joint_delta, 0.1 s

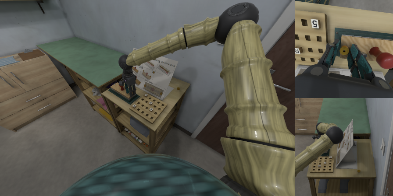R joints 120 16 58 103 -65 -64 -54, 687 70 73, 1 0 -100, 80 60 1, 35. Torso joints 516. Head -5 46. Camera 131 -7 566, 70 -6 -71, -8 -100 0

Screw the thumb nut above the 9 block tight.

R473513534499471468255500
